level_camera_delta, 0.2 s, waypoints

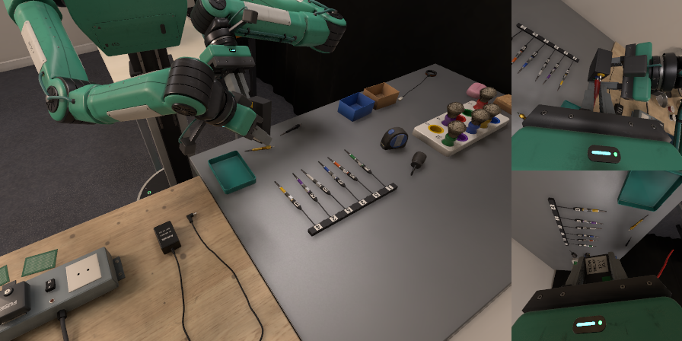R -6 406 499, 51 78 36, -71 15 69, 43. L -36 354 554, 33 65 -68, -69 -32 -65, 10. Camera 630, -2 72 70, 100 2 0

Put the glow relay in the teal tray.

R498501504498497498490 L509499492499499499490
